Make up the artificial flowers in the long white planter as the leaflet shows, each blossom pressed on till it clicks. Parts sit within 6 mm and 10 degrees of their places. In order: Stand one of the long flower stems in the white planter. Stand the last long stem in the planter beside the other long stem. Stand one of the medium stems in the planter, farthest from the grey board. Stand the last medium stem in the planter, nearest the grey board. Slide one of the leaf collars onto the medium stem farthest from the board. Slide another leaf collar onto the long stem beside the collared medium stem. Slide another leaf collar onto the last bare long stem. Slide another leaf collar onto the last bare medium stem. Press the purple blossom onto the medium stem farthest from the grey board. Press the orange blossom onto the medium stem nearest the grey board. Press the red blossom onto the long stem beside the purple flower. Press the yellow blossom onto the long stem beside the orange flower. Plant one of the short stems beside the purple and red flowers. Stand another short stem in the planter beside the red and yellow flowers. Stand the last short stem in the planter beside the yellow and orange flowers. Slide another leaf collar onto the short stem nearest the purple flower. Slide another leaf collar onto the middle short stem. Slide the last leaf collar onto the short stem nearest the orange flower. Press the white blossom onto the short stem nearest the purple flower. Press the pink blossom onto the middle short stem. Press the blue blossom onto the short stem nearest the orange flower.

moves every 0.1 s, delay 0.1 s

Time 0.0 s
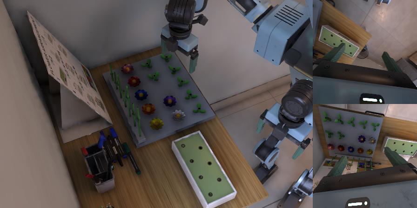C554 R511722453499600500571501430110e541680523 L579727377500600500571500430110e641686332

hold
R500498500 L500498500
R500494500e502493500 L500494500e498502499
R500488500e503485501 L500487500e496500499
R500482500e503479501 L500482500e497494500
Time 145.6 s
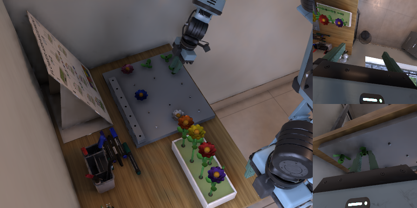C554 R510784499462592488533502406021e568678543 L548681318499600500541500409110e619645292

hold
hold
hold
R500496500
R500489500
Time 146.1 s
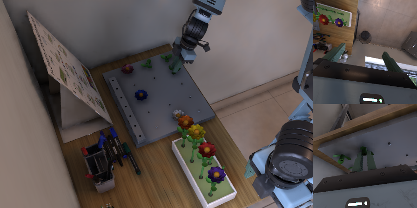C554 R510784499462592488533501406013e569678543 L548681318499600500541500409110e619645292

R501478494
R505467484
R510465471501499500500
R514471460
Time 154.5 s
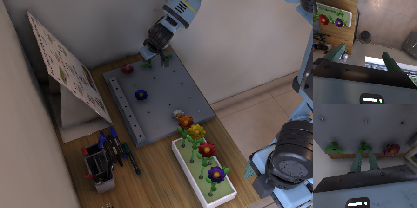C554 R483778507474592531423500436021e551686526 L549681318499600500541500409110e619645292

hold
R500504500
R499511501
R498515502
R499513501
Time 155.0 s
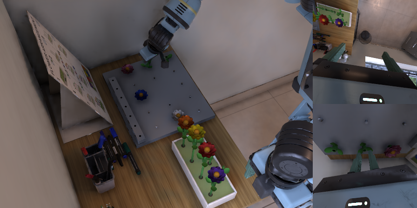C554 R482781508474592531423500436021e550688524 L549681318499600500541500409110e619645292

R499508501
hold
R500501500
hold
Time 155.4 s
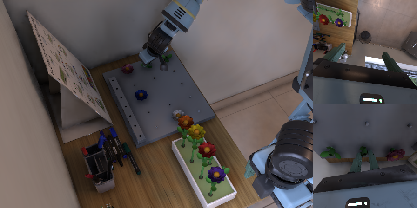C554 R482784508474592531423500436021e550689524 L549680318499600500541500409110e619645292

hold
R500500500499500500479
hold
hold
hold
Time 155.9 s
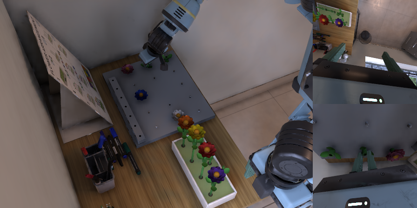C554 R482784508474592530423500436013e550689524 L548681318499600500541500409110e619645292

R500496500
R500488500
R503477494500497500500e503486508
R509467484500493500500
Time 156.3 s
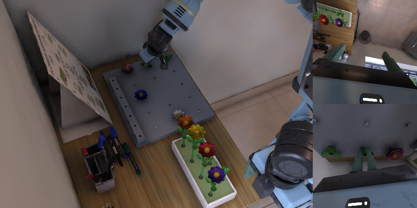C554 R482781508474592530424500435013e551686526 L548681318500600500541500409110e619645292

R515464473500490500500
R521470464500489500500
R523476458500488500500
R524480455500487500500
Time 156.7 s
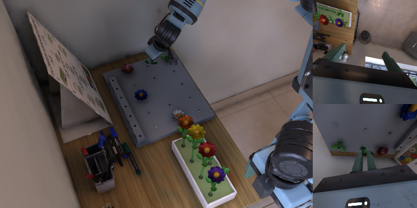C554 R490766495469592525435499424013e554681530 L549681318500600500541500409110e619645292

R525483453500486499500e494497494
R526485452500485499500e491498491
R526486452500484500500e490500489
R526488452500484500500e488502486
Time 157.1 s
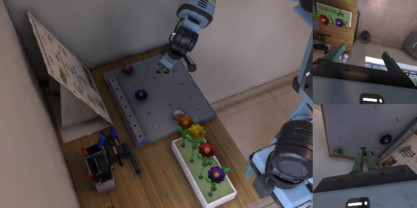C554 R500759474465592518453499412013e550680527 L548681318500600500541500409110e619645292

R525487452500483500500e487501483
R525486452500482500500
R526485452500482500500
R527486452500482500500
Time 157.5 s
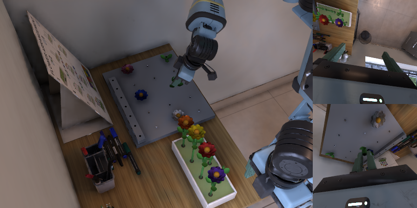C554 R511753452460591509478500403013e544681519 L549680318499600500541500409110e619645292

R526486452500482500500e483500471
R526485452500483500500e483498468
R526485452500484500500e483499464
R525486452500485500500e484499461
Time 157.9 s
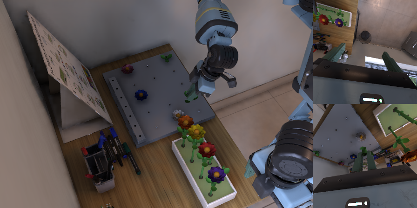C554 R522746431459591498504500400013e537681505 L548680318499600500541500409110e619644292

R525488452500485499500e486500458
R523488450500486500500e488499455
R520492449500487500500e491501451
R517498447499488500500e494502450
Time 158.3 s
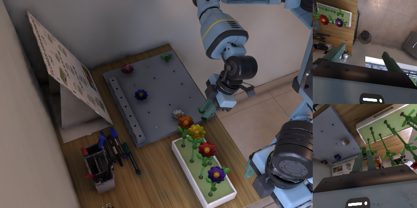C554 R533741409461591490526500403013e531681484 L548680318499600500541500409110e619645292

R511503452499490500500
R505506461499492500500
R501505475499495500500
R500503490500498500500
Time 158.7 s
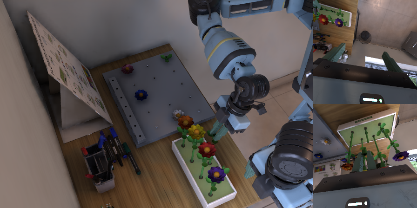C554 R536743390463591484539500408013e531683469 L548681318500600500541500409110e619645292

hold
hold
hold
R499512500
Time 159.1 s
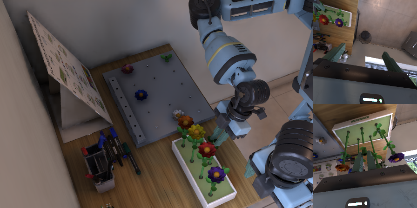C554 R536743388463591484540500408013e531683469 L548680318499600500541500409110e619645292

R499523500
R499523500
R500518500
R500520500e502507498
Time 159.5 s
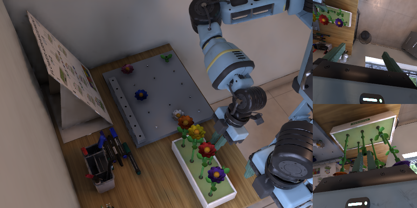C554 R536752388463591484540500408013e532689469 L548681318499600500541500409110e619645292

R500524500
R500525500
R500525500
R500519500
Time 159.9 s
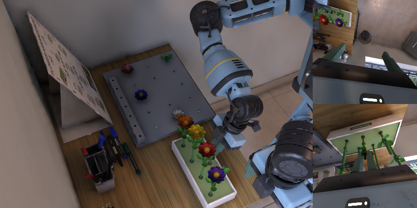C554 R536763388463591484540500408013e533694468 L548681318499600500541500409110e619645292

R500513500
R500506500
hold
hold
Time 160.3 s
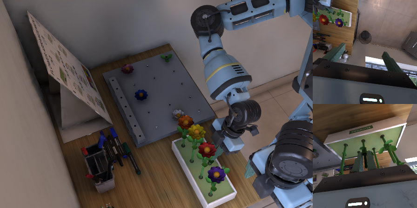C554 R536766388463591484540500408013e534696468 L548680318499600500541500409110e619645292

R500501500500500500510
R500501500500500500508
hold
hold
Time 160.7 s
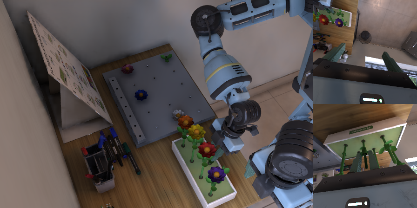C554 R536767388463591484540500408021e534696468 L548681318499600500541500409110e619645292

R503497502
R513487506
R521478513e496489506
R520477525500499500500
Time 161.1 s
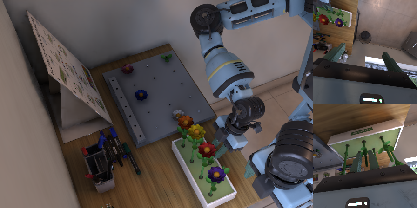C554 R541761391463591484540500408021e533694469 L548681318500600500541500409110e619645292

R513482536
R503490546501498500500
R494497552501498500500
R489502553500498499500e509488560
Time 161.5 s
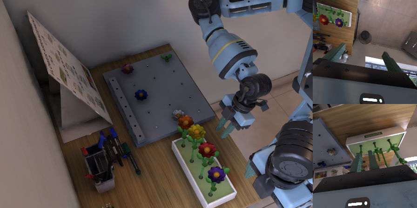C554 R543756410463591483542500409021e533690488 L548681318499600500541500409110e619645292

R486506552500497499500e514486560
R483508550500497500500e519487559
R481511549500497500500e524489556
R479512548500497500500e527489552
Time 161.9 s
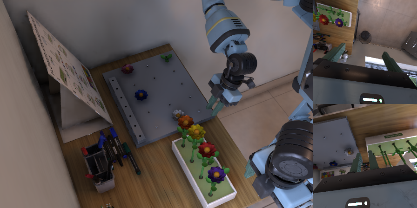C554 R536760433464591481546500411021e542684514 L548681318499600500541500409110e619645292

R479513548500497500500e530489548
R479512548500497500500e531489542
R479512549500497500500e531488536
R479512549500497500500
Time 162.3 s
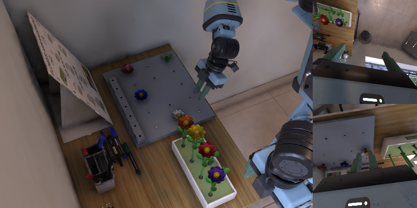C554 R527765454465592480551500414021e555679533 L548681318499600500541500409110e619645292

R479511549500497500500
R480511549500497500500
R480510549500497500500
R480510550501497500500
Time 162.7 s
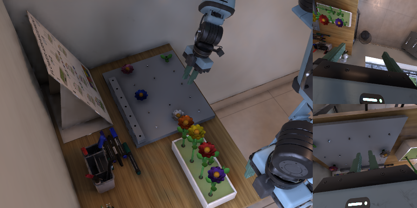C554 R519770476467592478555500416021e568675543 L549681318499600500541500409110e619645292

R480510550501497501500
R480511549500497501500
R480511550500497500500
R479511550
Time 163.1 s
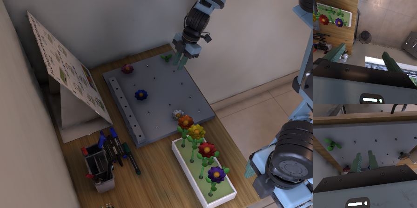C554 R511775498468592477558500419021e574674547 L549681318499600500541500409110e619645292

R480511547500498500500
R484509539501498500500
R488506528501498501500
R494503514
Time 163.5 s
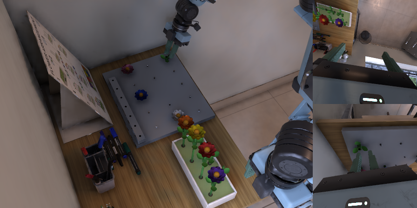C554 R504779516468592476561501420021e573674546 L548681318499600500541500409110e619645292

hold
hold
hold
hold
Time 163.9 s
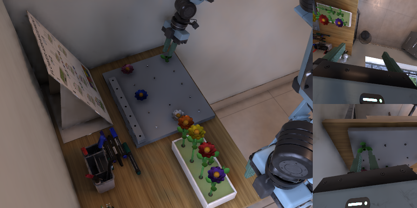C554 R503779517468592477561501421021e573675546 L549681318499600500541500409110e619645292

R499507500
R499513499500500499500
R499514499
R499511499
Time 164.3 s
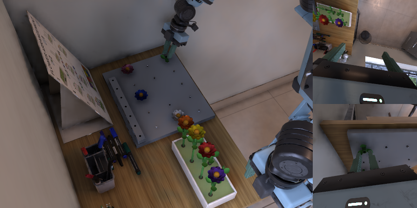C554 R503783516469592476561500421021e570676544 L548681318500600500541500409110e619645292

R499506500
R500502500
hold
R500500500
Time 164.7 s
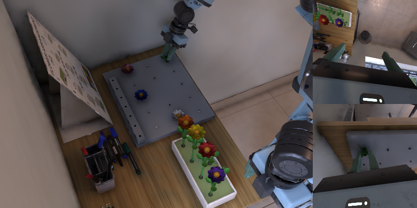C554 R503785516469592476561500421021e569677544 L549680318499600500541500409110e619645292

R500500500500500500479
R500500500
hold
hold
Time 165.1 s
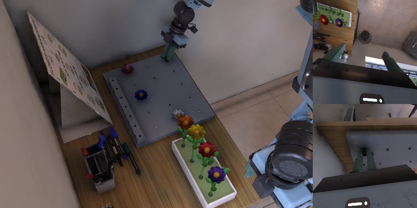C554 R503785516469592476561500421013e569677544 L548681318499600500541500409110e619645292

R500499500
R500492500
R500483498
R503473488500501500500
R508466476500502500500
